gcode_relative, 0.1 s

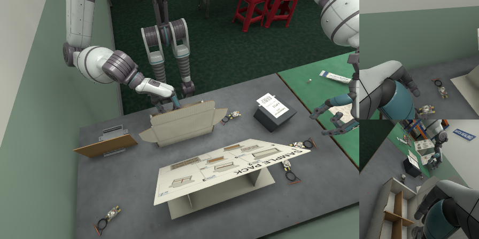R 518 -121 931, 37 3 -93, 36 92 18, 16, tips 21 39 153, 29 76 154, 6 76 154. L 757 397 940, -8 -46 -88, -100 2 8, 27, tips 21 -25 153, 22 -90 155, 8 -54 93. Base. Camera 888 -137 1489, -50 8 -86, 28 96 -8

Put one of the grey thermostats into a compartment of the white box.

T1 G91 G1 X-4.1 Y-7.2 Z8.6 A2.3 B1.9 C-3.1 S16.4
T2 G91 G1 X7.9 Y4.8 Z-5.8 A0.7 B-1.6 C-2.2 S23.6
T2 M100 (thumb) 0.0 2.3 1.2
T2 M100 (index) 0.0 -2.6 1.0
T2 M100 (middle) 0.0 -0.7 2.7
